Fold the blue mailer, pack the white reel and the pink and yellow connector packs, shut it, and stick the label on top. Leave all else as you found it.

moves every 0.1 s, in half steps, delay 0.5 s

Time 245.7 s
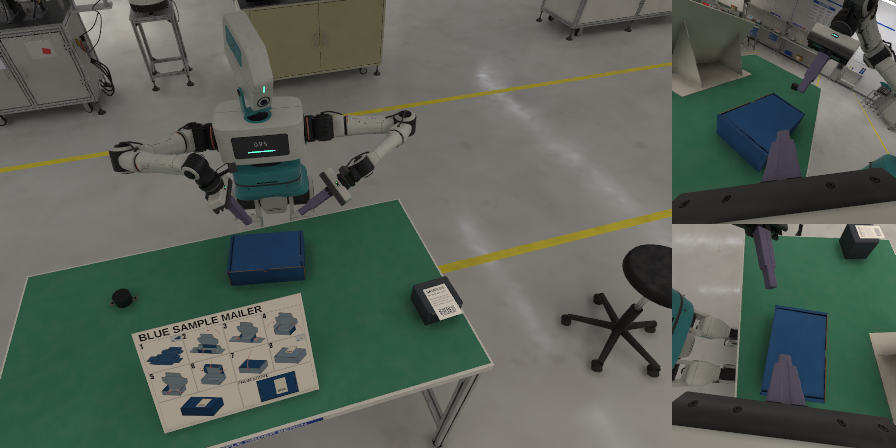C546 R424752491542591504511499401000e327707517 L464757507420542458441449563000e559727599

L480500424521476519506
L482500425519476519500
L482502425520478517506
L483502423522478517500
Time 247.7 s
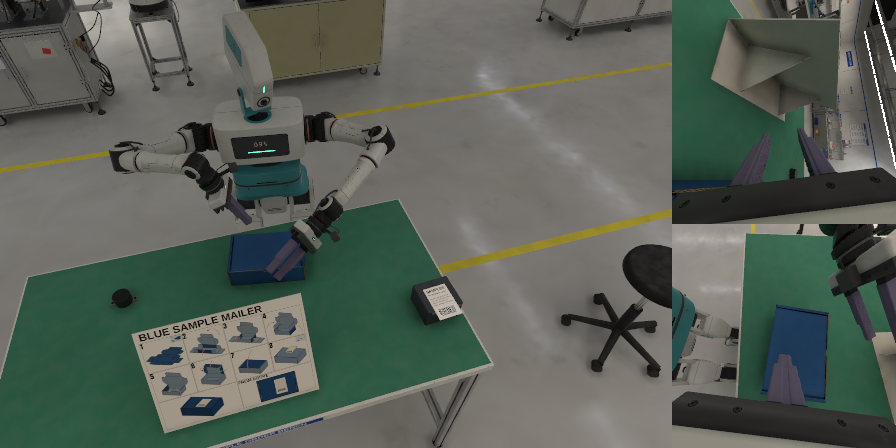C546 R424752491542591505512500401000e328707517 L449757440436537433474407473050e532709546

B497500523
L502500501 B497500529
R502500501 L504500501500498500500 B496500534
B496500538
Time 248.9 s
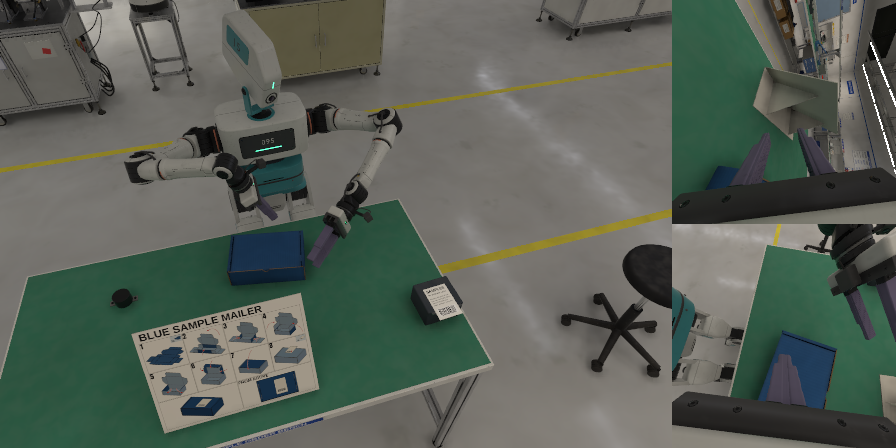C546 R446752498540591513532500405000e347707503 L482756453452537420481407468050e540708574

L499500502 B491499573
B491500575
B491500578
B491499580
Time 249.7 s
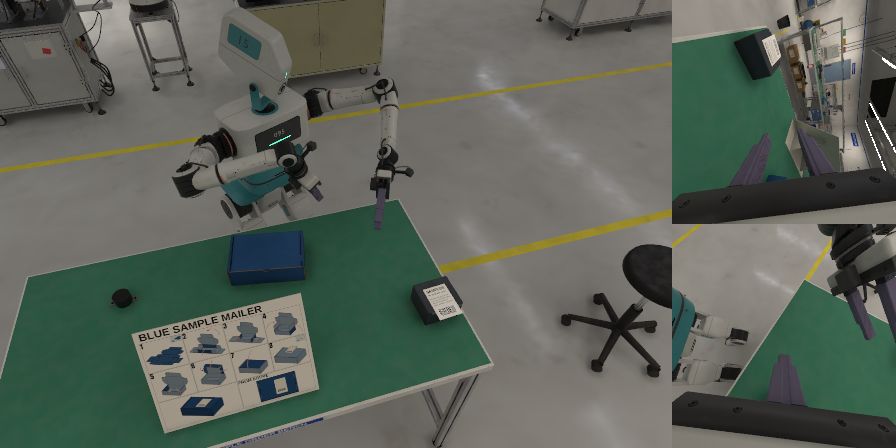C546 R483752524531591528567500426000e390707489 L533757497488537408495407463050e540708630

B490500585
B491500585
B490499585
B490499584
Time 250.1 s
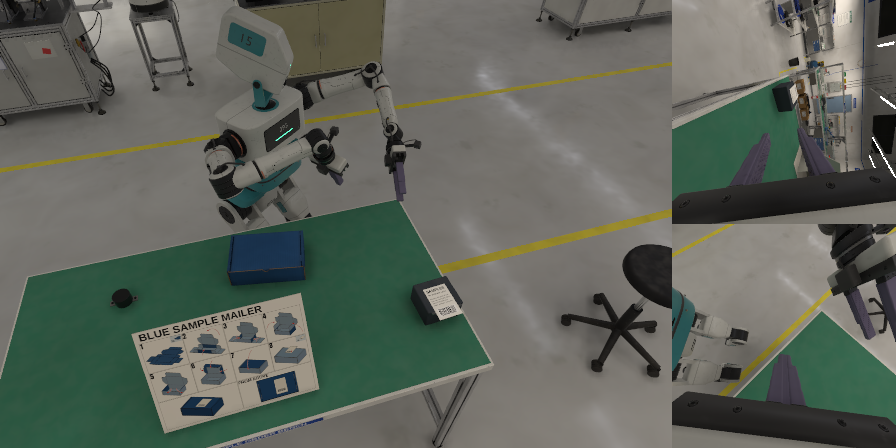C546 R500752546523591535583500445000e418707489 L555756533511537408504407463050e528709664

B490499584
B491499582
B491499581
B491499579
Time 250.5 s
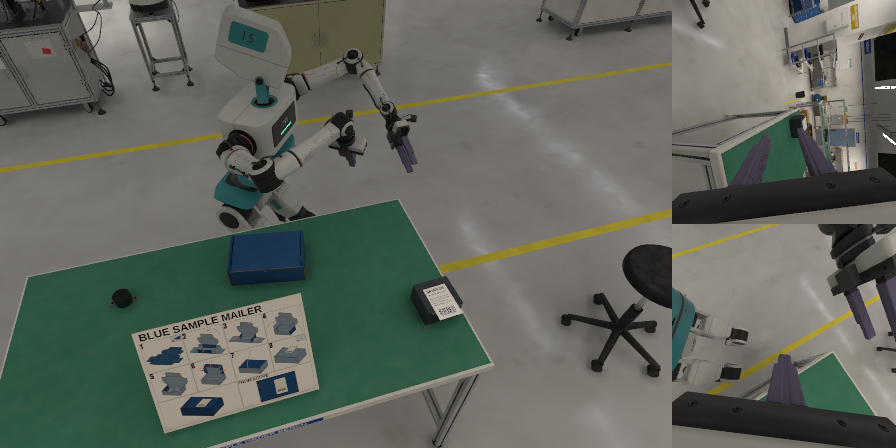C546 R511752573513591540595500468000e447707497 L568756575534537414514407465050e508709694

B491500576
B491500574
L501500498 B491500571
B492499568
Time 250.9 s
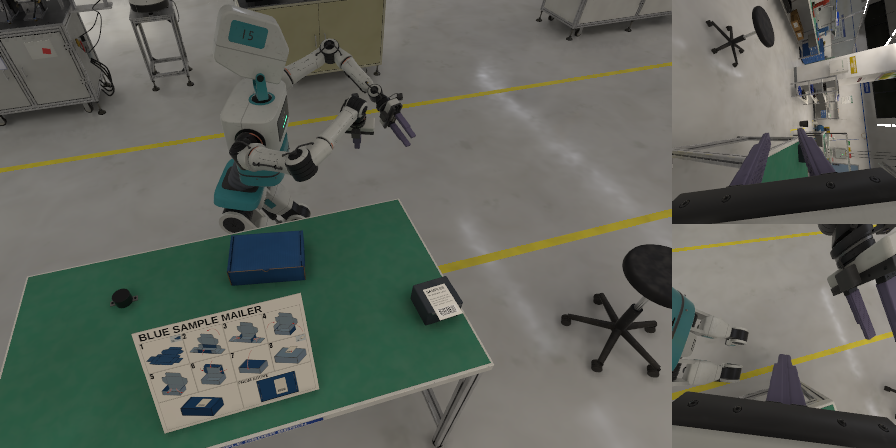C546 R514752601503591542600500493000e472707512 L569757617555537426522407470050e480709718

B493499565
B493499561
B493500557
B494500553
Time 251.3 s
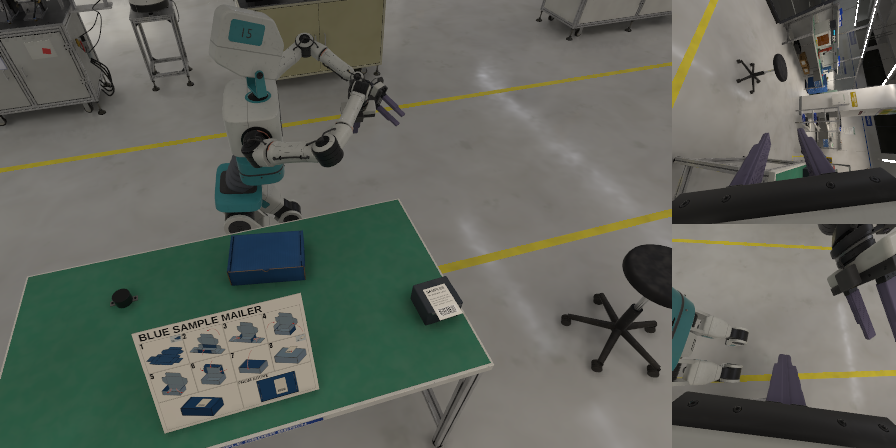C546 R511752628493591542599500517000e491707530 L561757656571537441529407476050e451709733

L501500498 B494500549
R503500499 B495500545
B495500540
B496500535
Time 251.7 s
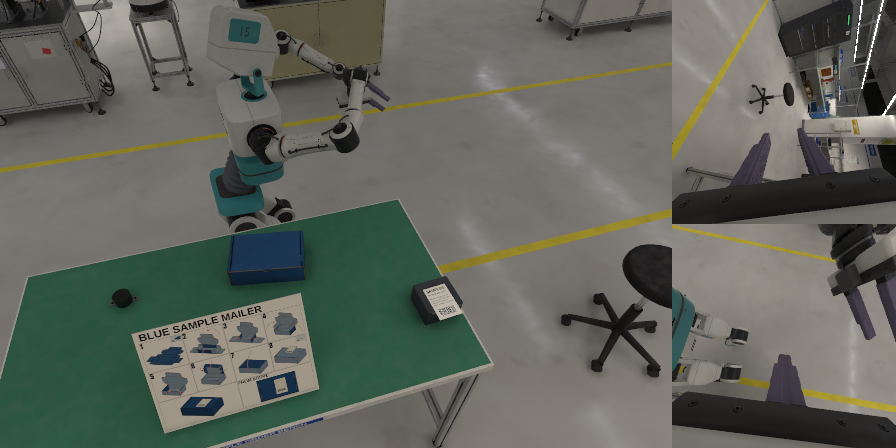C546 R504752649485591539593500536000e503707549 L546756686582537456533407482050e424709739

B496500530
B497500525
L501500498 B498500520
R501500498 B498500515
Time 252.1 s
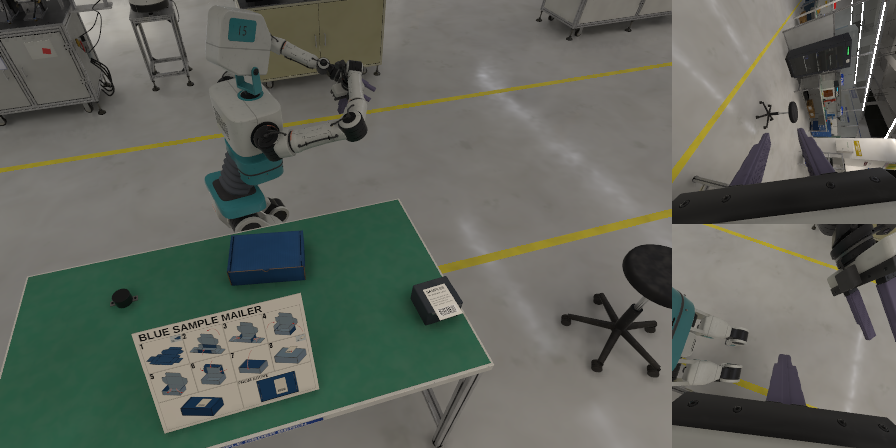C546 R495752663479591536587500550000e510707565 L532756707587537469535407487050e402708741

L503500499 B499500510
hold
B502500500
B506500496
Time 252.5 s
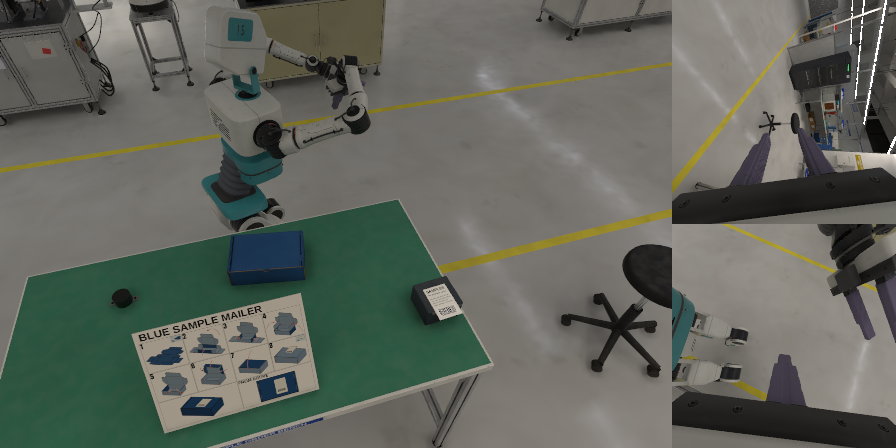C546 R489752672476591534581500558000e513707575 L521756719590537477536407491050e389708740

B512500493
B517500491
B522499488
L500502500 B527499485
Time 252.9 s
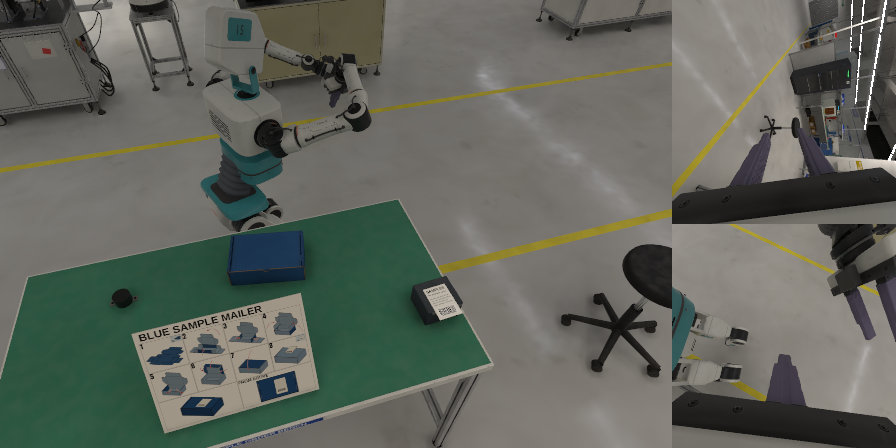C546 R486752674475591534579500561000e513707579 L517756722591537480537407492050e385708739

B532499482
B537500479
L502500501 B542500477
L503500499500502500500 B546499475
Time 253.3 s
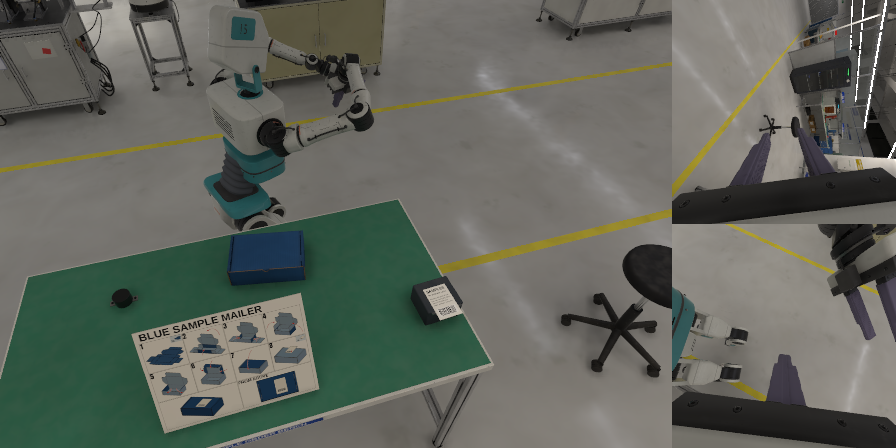C546 R491752676475591534581500559000e516707579 L523756723590537479536407491050e391708742

B549498473
R503500499 B553498470
R501500498 B557498468
B560498466
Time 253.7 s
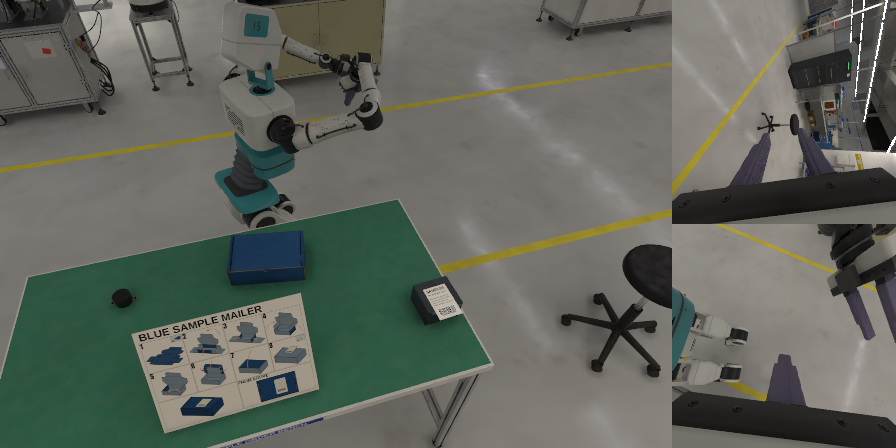C546 R505752678477591536584500555000e525707581 L539756724589537474536407489050e409708751

B563498465
B566498464
B568498463
B569498461
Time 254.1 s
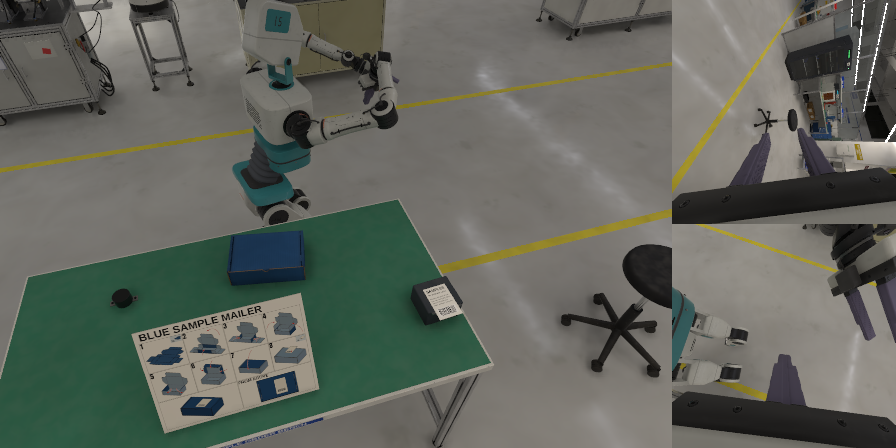C546 R528752682480591537588500548000e539707583 L566756724586537466535407486050e437709762

B571498460
B572497460
B573497459
B573497459
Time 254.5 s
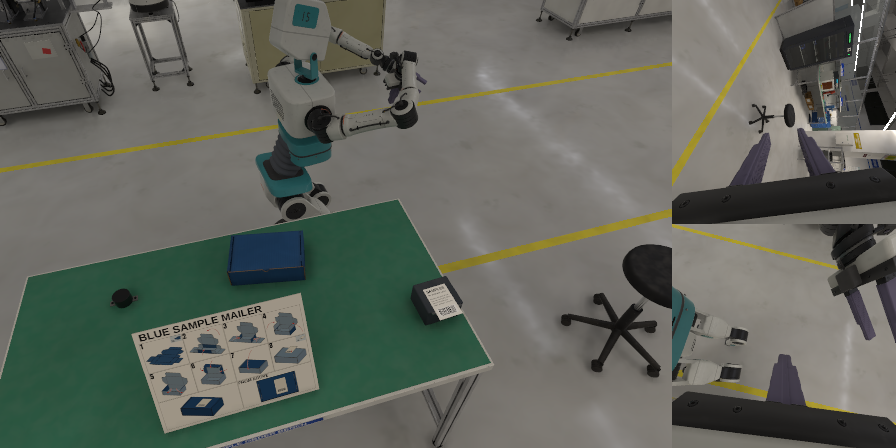C546 R556752683484591539593500538000e558707584 L599756721582537457533407482050e475709772

B573497459
B573497460
B572498460
B571498460
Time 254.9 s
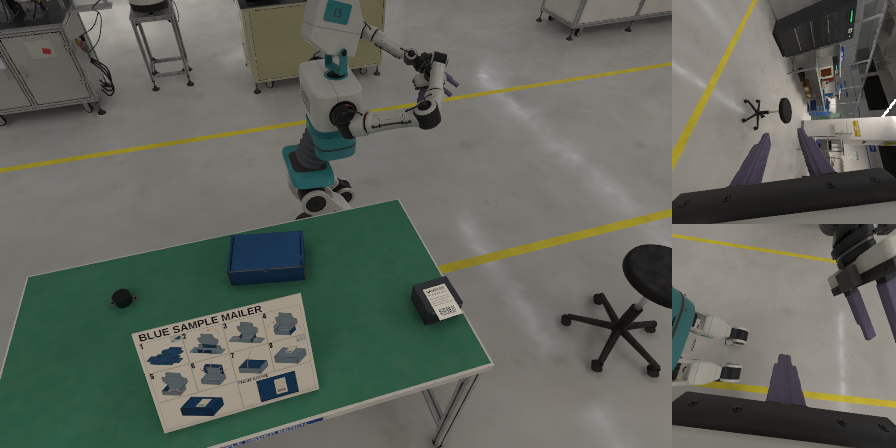C546 R589752681489591541596500526000e578707582 L636756714576538447531407478050e519709780

B570497461
B568497462
B565498464
B562498465
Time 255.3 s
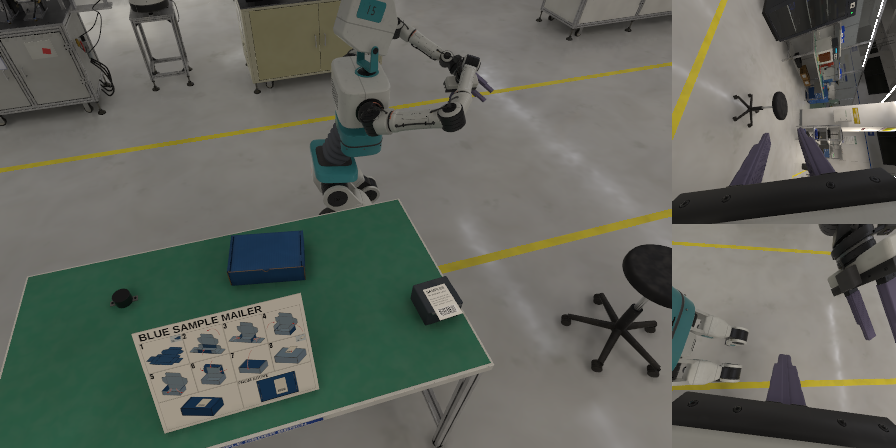C546 R622752674494591542599500514000e599707578 L673756701569538438528407475050e566709781

B559498467
B556499469
B553499471
B549499472
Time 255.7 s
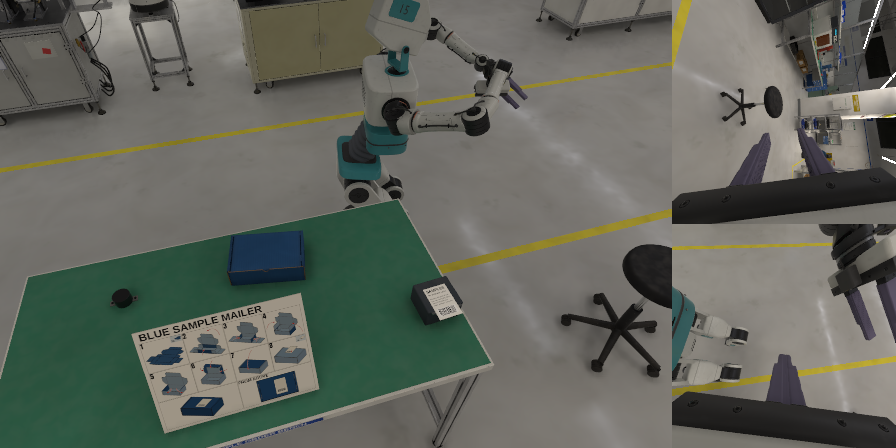C546 R653752664499591542600500502000e618707571 L706757685561538430525407472050e610709777

B545499475
B541499477
B536499480
B531499482
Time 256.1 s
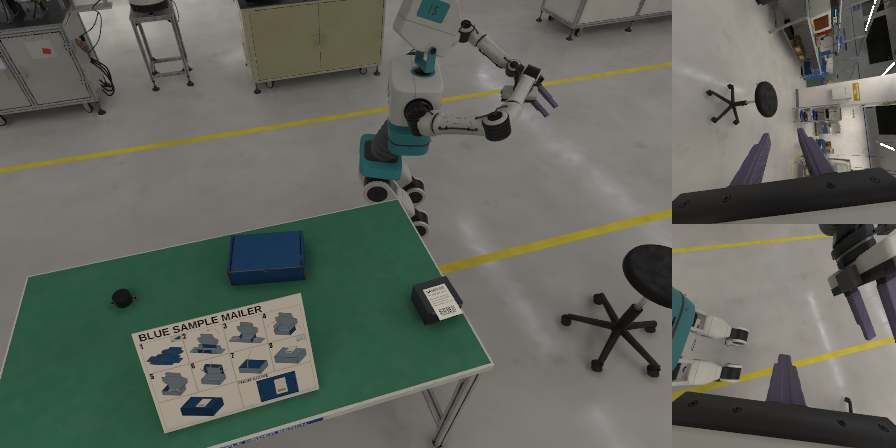C546 R678752653504591542600500492000e634707564 L733756668553538424522407469050e646709770

R499500502 L499500502 B527500485
B522500488
B516500491
L497498501 B511500494
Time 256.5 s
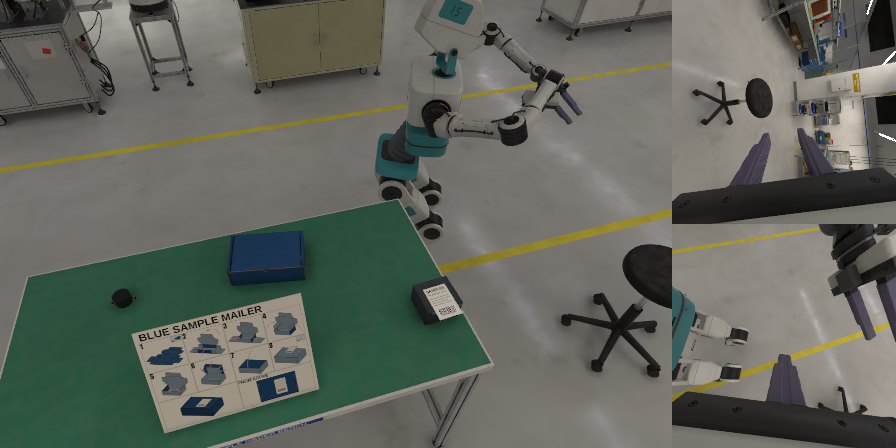C546 R697752643507591542599500484000e646707557 L753756653547538420519407468050e674709761

R498498499
B502500498
B502500494
B505500488
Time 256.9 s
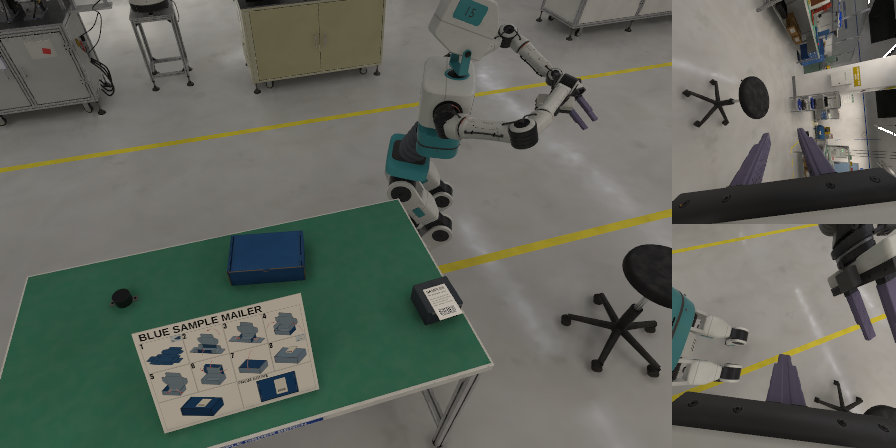C546 R708752636509591541598500479000e652707553 L764757643544538418518407467050e690709755

B508500481
L501500498 B510500474
B512500468
R499500497 L499500497 B515499463
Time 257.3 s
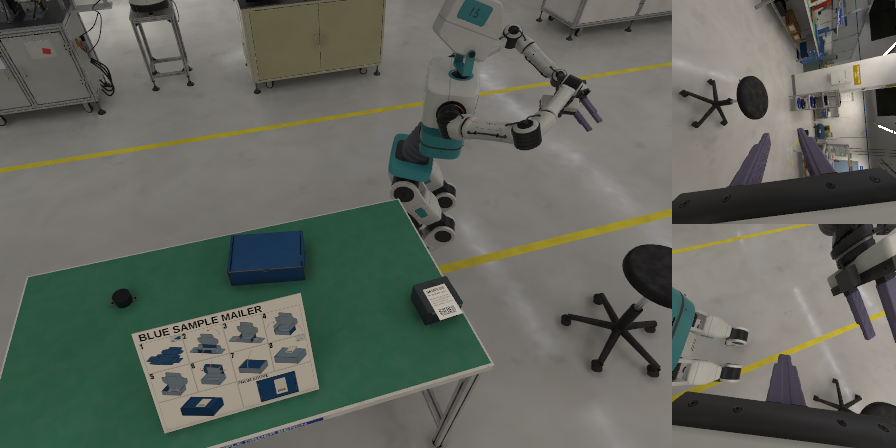C546 R710752634509591541598500478000e654707552 L766757641543537418517407467050e694709754

B517499457
B519499451
L501500498 B520499446
B522499442
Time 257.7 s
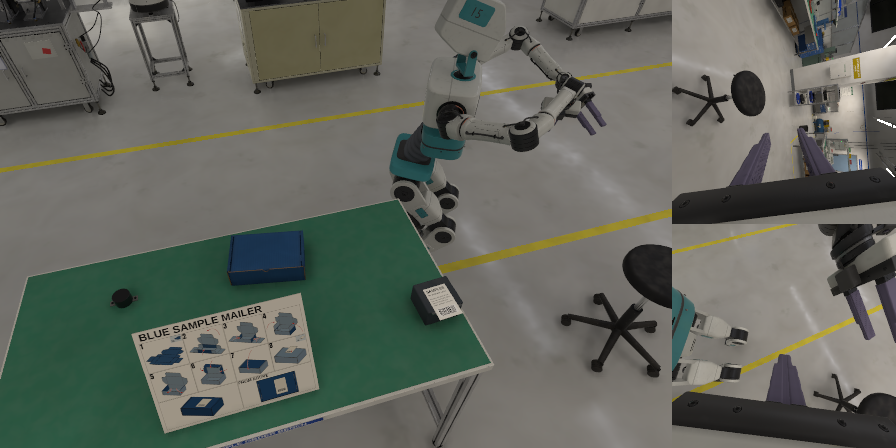C546 R711752628512591541596500473000e650707549 L768757632538537415515407466050e702709748

R500500500500502500500 B524499437
B526498433
R499500497 B527498429
B528498426
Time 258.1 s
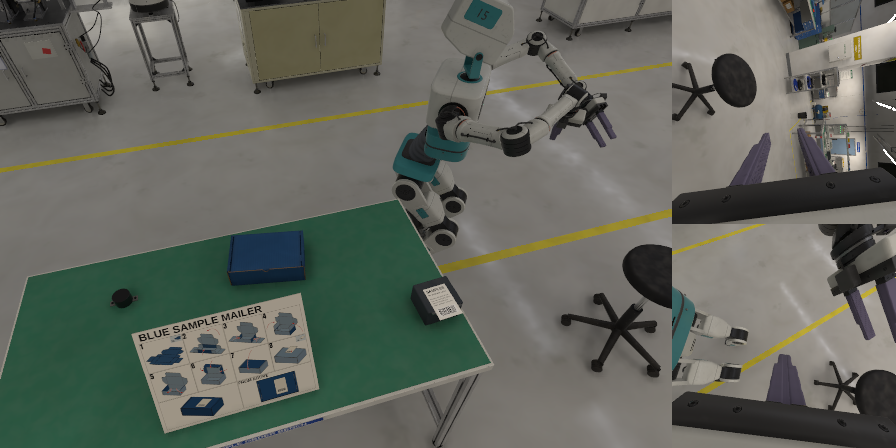C546 R712752612517591539592500460000e641707541 L768757608527537411510407464050e719709732

L498498499 B529498423
B530498421
B531498419
B532498417
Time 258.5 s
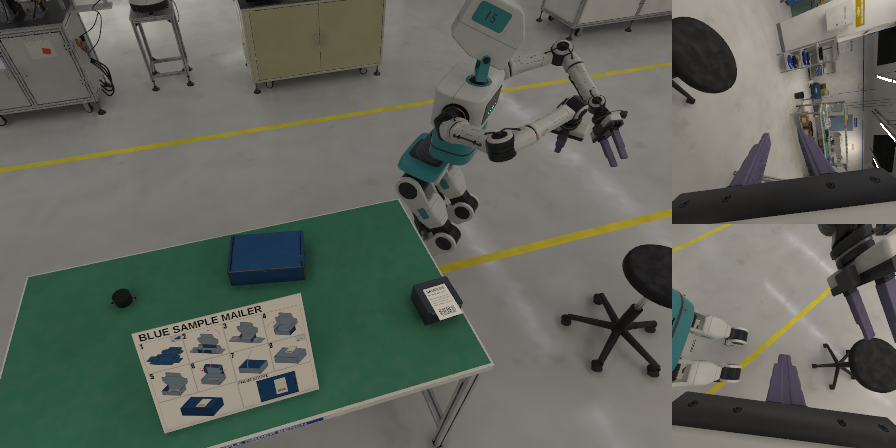C546 R709752589524591535582500443000e627707533 L764757575509537408504407463050e739709706

B532497416
B532497416
L498500499 B532498417
B531498417
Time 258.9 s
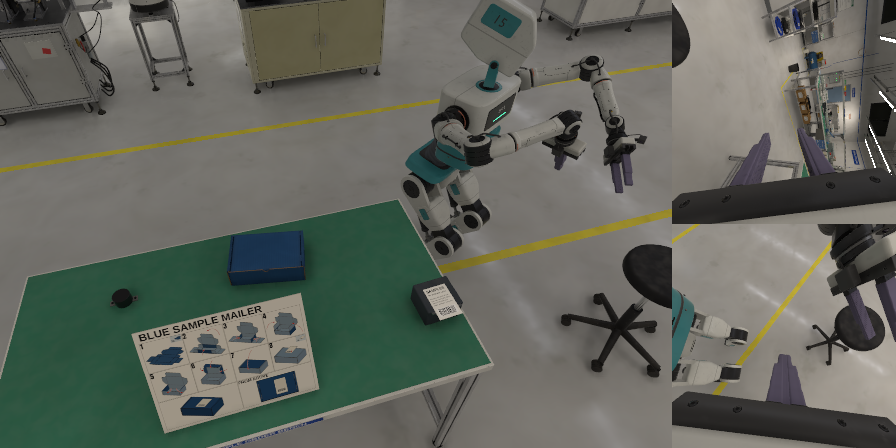C546 R700752563532591528567500425000e607707528 L750756536487538408495407463050e756709669

B531498418
B531498420
B530498422
L502500501 B528498425
